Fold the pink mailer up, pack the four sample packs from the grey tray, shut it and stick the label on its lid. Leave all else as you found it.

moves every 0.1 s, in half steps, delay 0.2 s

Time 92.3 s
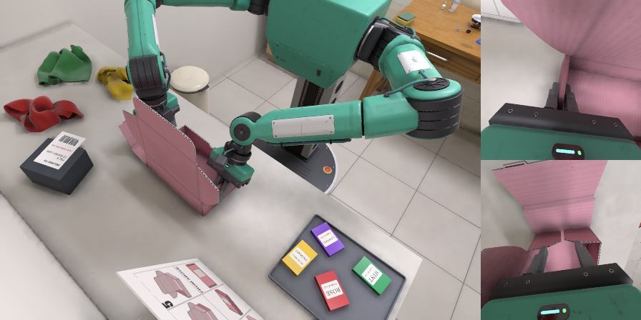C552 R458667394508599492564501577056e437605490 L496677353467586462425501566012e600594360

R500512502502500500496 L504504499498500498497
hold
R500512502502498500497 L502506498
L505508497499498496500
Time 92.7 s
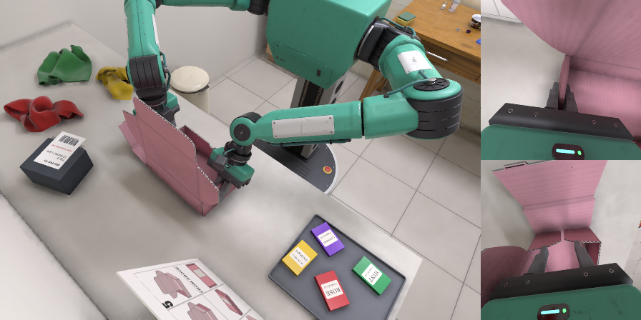C552 R458667394508599493564501577053e437605489 L496677353467586461425501566010e600594360

L505512497497498493497
L507520495495498493500
L507526493493498491500
L509534493492498489500
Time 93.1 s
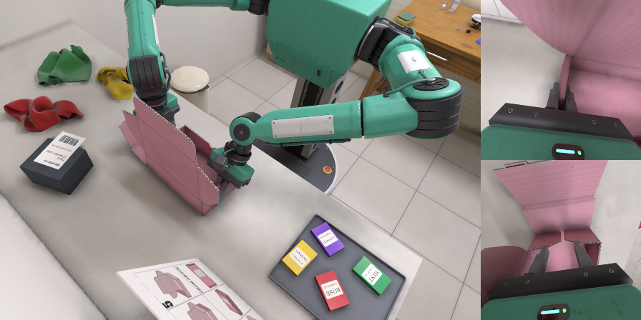C552 R458667394508599493563501577051e437605489 L496677353468586461425502566009e599594360

L509542491492498487500
L511550492494496487506e469512506
L511554492
L509552491
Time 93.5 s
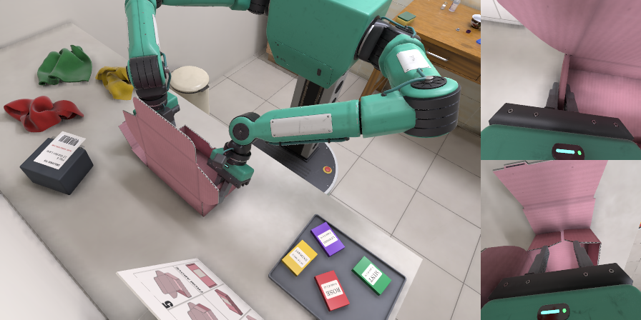C552 R458667394508599492563501577050e437605489 L496678353468586459426505567011e598594361

L509548491494496489506
L507550491
hold
L507548491
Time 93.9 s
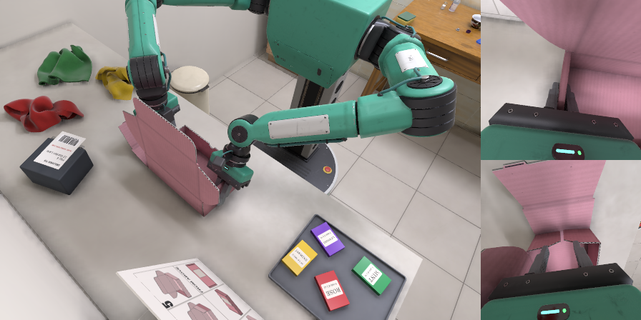C552 R458667394508599493563501577050e438605489 L497680353470586459426506567012e597594361

hold
L507548491493496493500
hold
hold
L507552491
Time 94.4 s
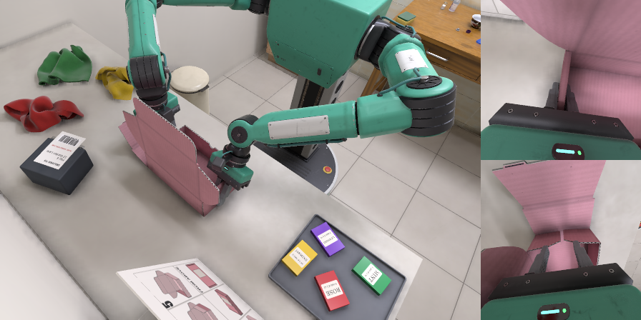C552 R458667394508599493563501577050e438605489 L497680353470587460426506567012e597595361

L505556491
hold
L505554491
hold
hold
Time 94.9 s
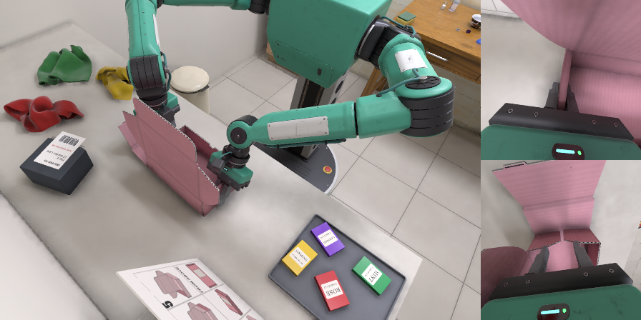C552 R458667394508599493563501577050e438605489 L497680353472587461426506567012e596595361

hold
R502462514500492500517 L501534494496498501490
R502420531500480500500 L499520496501498508500
R489424535495454503500 L499516496499498506495
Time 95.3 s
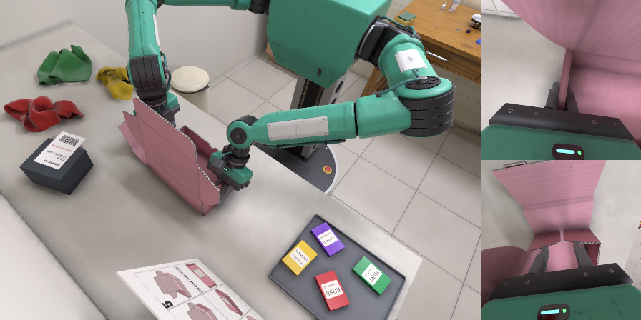C552 R458665396508599493561501579056e437604490 L497681353471588462425504566011e597595361

R471456534491430505500 L499516496494500501495
R455476534489416506500 L499516496492500501495
R447486533489412506500e484510542
R447490533489412506500e486508540
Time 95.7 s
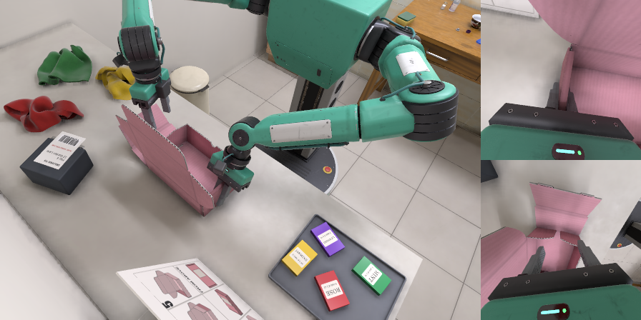C552 R452653403508599491518508598067e434602500 L497681353469588463425501566009e598596360

R444494534489414506500
R425506541491418507500
R408514547491426507500
R415518542491438505500
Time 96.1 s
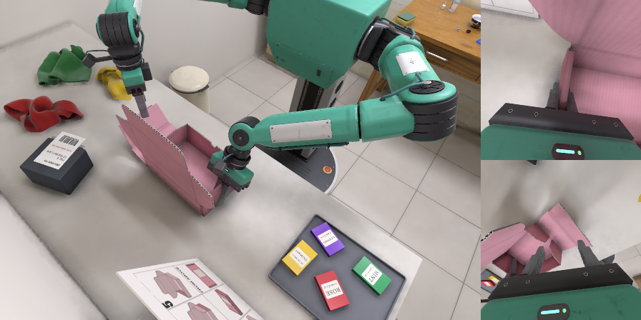C552 R438652411511599489454515588067e430605510 L497681353469588464425501566009e598596360

R435516531493452503500
R465510517498474502500
R491502505500492502500
hold
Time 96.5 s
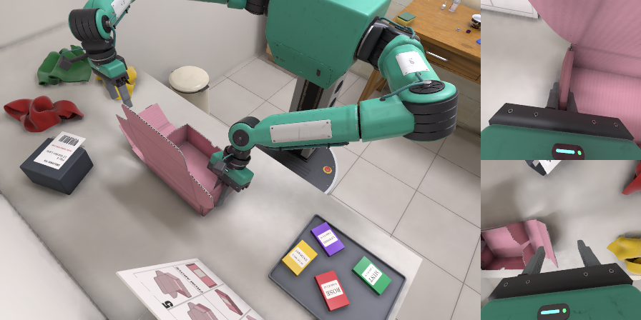C552 R424655418514598488426518565067e428609517 L496681353469588464425501566009e599596360

hold
R497550504495500495497
R500594502488500486500e493548523
R523578483474500468497
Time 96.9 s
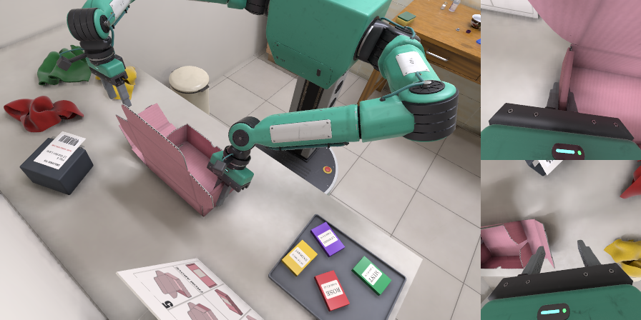C552 R424659419514598487426520564064e428611518 L497681353469588464425501566009e598596360

R555534456459498451500
R569524442450500444497
R570530440450500442500
R556528452460500454497
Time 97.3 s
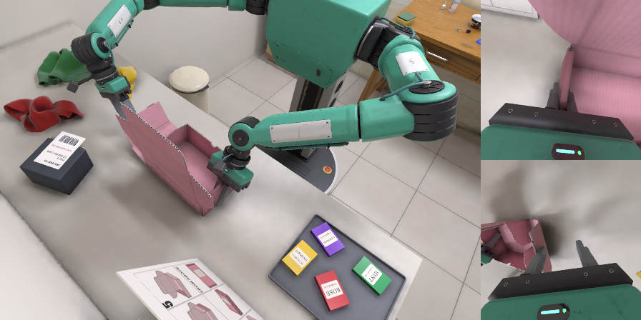C552 R433671411544581461439558553058e427626523 L496681353469588464425501566009e599596360

R542520464472502468500
R539508467486500484497e507528483
R539498469e504502476
R532484474500500500497
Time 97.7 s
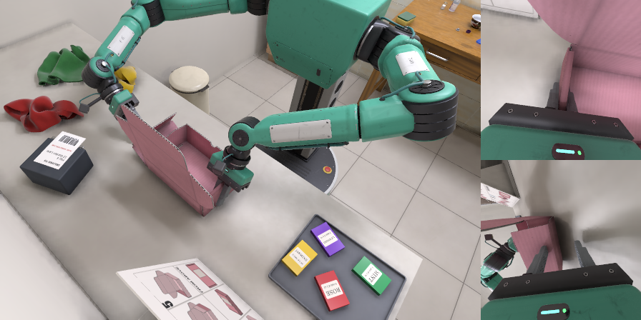C552 R442675403562557446457582538052e428639523 L497681353469588464425501566009e599596360

R522472485
R520468487502498502497
R520468485
R523474483503500505497
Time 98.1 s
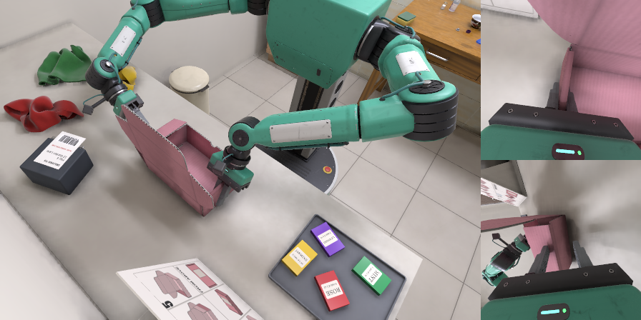C552 R447669399562557445457582537047e428637520 L497681353469588464425501566009e599596360

R525480481507500507500
R525484481509500507497
R523488481509500509500
R523494481510500514497
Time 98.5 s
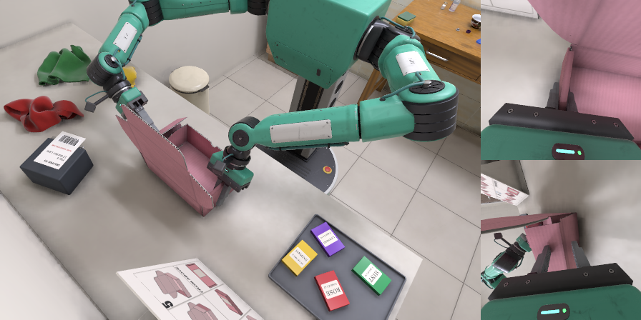C552 R452665395559562448454579541041e428632516 L496681353469588464425501566009e599596360

R521496481513500518500
R516502486517502523497
R509506493518506529500
R507508497517506533497e507448469 Le490510501
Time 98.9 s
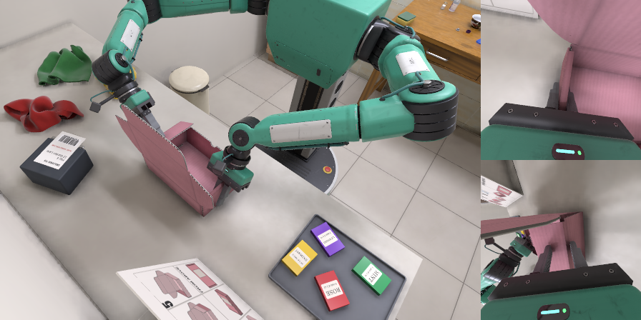C552 R455664391550574455444567549035e429626509 L497680353469588464425501566009e598595360

R505508497517506533500
R504508499517506533497
R502508498517506535500
R502510500515504537497
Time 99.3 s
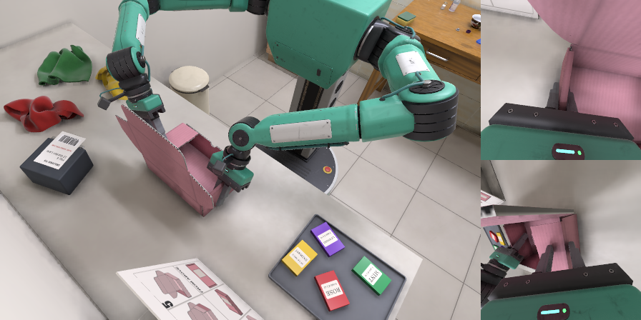C552 R456665391527589464433545559029e431615503 L497680353469588464425501566009e598595360

R500512500513504536500
R500514502511504534497
R500516502509504536500
R500522502505502535497
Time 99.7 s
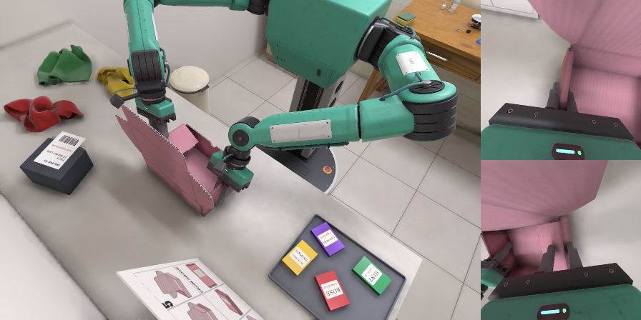C552 R456667391501596472426519565024e434607496 L497681353469588464425501566009e598595360

R502524500499502532500
R502526500494500525497
R500526502489500519500e503498494
R500532502488500514497
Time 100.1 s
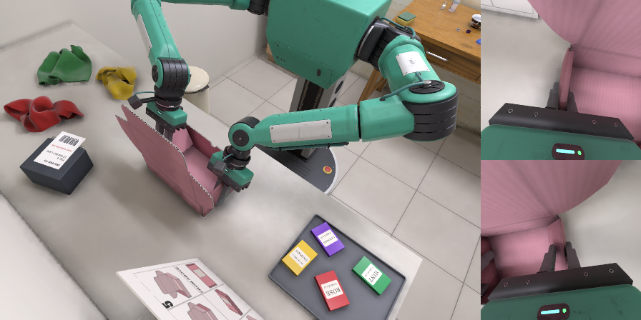C552 R456670391477593472425501566020e437602492 L497681353469588464425501566009e598596360

R500538502490500511500
R500538502493500509497
R500534502497500508500
R500528502499498504497
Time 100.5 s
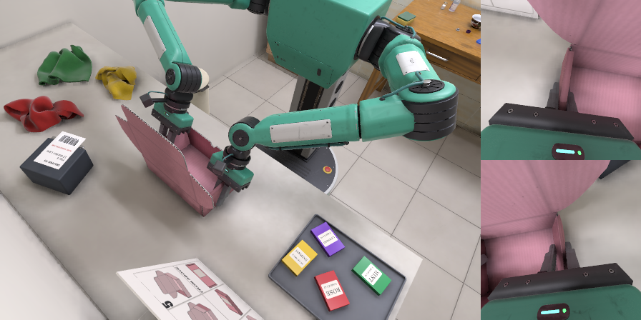C552 R456674391467587463425499566018e436603492 L497681353469588464425501566009e598596360

R498522502
R500520502502500498497
hold
R500512502502500498497
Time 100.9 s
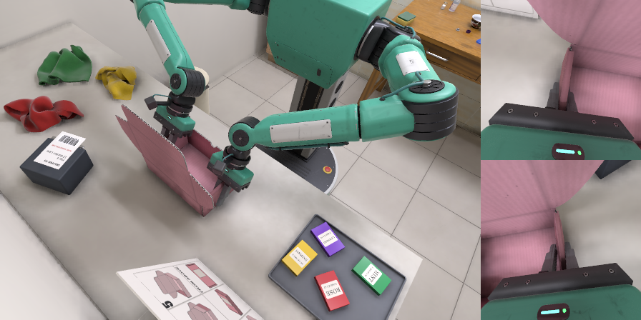C552 R455677391465586462425499566016e436604492 L497681353469588464425501566009e598596360

hold
R502508500502498498497
hold
R502510500502500498496
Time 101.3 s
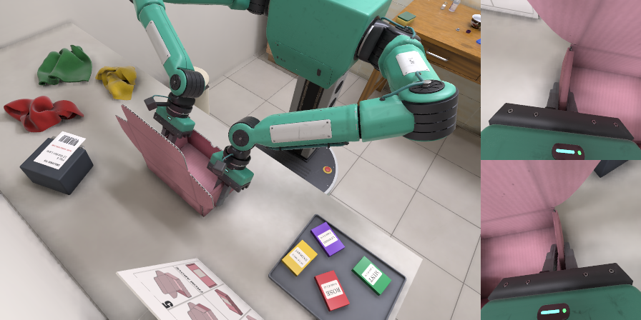C552 R455677391465586462425499566013e436604492 L497680353469588464425501566009e598596360

R502512500504500501500
R502514500
R500520502506500503500
R497526504507500505497
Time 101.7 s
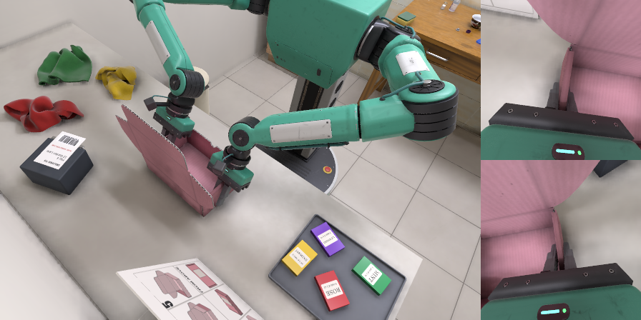C552 R455678392465586463425498566011e436604492 L497680353469588464425501566009e598596360

R497532504509500507500
R497536504509500507497
R497538504509500505506
R497546504511502506506
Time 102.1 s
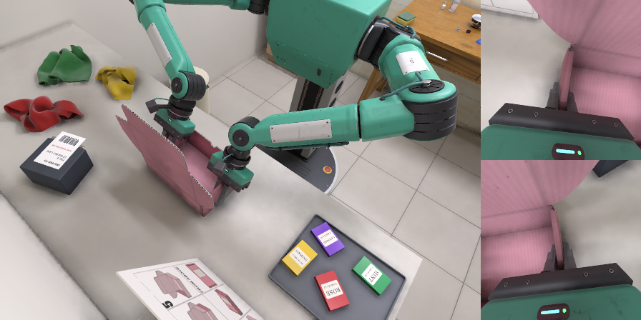C552 R455679392463585464425495565010e437605491 L497680353469588464425501566009e598596360

R497548504
R497550504
R496552501507502507500
R496550501
